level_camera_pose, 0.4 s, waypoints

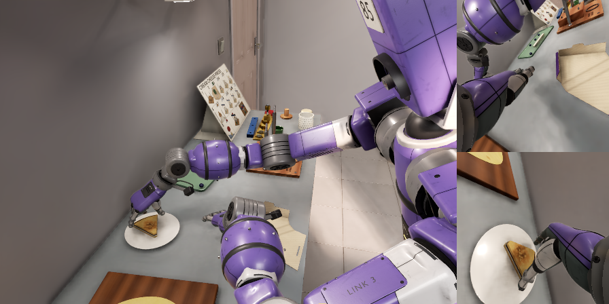R -276 662 804, -18 94 29, -84 0 -54, 59, tips 15 -4 125, 15 97 126, 6 44 74, -10 40 66. L -15 646 669, -2 100 5, 45 5 -89, 29, tips 56 -104 74, 27 -143 96, 5 -153 102, -18 -145 97. Base. Camera 703, -2 48 88, 100 3 0
R431666451482594529416500446059t500500500i500500500m500500500r500500500 L496662417498600505545505411029t500500500i500500500m500500500r500500500 B500500500

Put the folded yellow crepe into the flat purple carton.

R431669451482594529416501445057t500502500i500497500m501500500r500500499 L496661417497600505545505411029i500500499m500501500
